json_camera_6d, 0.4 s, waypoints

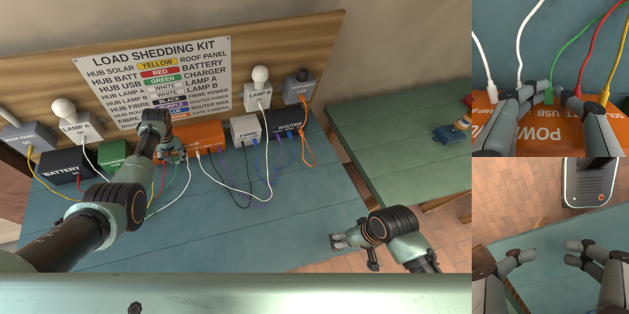R 338 267 704, 0 52 85, -100 0 0, 36, tips 0 -27 130, 12 26 130, -12 26 130. L -235 12 897, 0 53 85, -97 20 -12, 7, tips 0 12 145, 12 -10 146, -12 -15 146. Base. Head 0 58. Camera 817, 0 -52 -85
{"right": {"position": [0.338, 0.267, 0.704], "rotation": [0.001, 0.853, -0.523, -1.000, 0.001, -0.001], "gripper": 0.036, "thumb": [0.000, -0.027, 0.130], "index": [0.012, 0.026, 0.130], "middle": [-0.012, 0.026, 0.130]}, "left": {"position": [-0.235, 0.012, 0.897], "rotation": [0.239, 0.823, -0.515, -0.971, 0.205, -0.124], "gripper": 0.007, "thumb": [0.000, 0.012, 0.145], "index": [0.012, -0.010, 0.146], "middle": [-0.012, -0.015, 0.146]}, "base": [0.000, 0.000, 0.000], "head": [0.001, 1.020]}

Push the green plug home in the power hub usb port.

{"right": {"position": [0.338, 0.267, 0.704], "rotation": [0.001, 0.852, -0.524, -1.000, 0.001, -0.001], "gripper": 0.036, "thumb": [0.000, -0.027, 0.130], "index": [0.012, 0.026, 0.131], "middle": [-0.012, 0.027, 0.130]}, "left": {"position": [-0.239, -0.001, 0.903], "rotation": [0.241, 0.827, -0.508, -0.971, 0.206, -0.124], "gripper": 0.000, "thumb": [0.000, -0.019, 0.125], "index": [0.012, 0.015, 0.133], "middle": [-0.012, 0.010, 0.134]}, "base": [0.000, 0.000, 0.000], "head": [-0.001, 1.018]}
